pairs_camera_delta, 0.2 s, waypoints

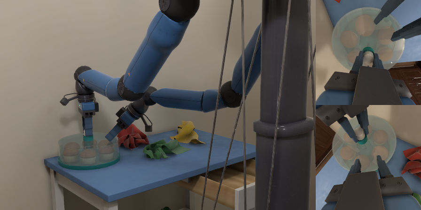R -182 119 1831, -67 69 27, 18 -20 96, 50. L -276 105 1831, 3 98 20, 34 18 -92, 31. Base. Camera 1401, -3 -98 -20

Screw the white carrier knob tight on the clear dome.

R: position x=+1 y=+3 z=+0 rotation rx=+0.0 ry=+0.0 rz=-0.3 grip=+1 | L: position x=+0 y=-3 z=+0 rotation rx=+0.3 ry=+9.8 rz=+2.0 grip=-31
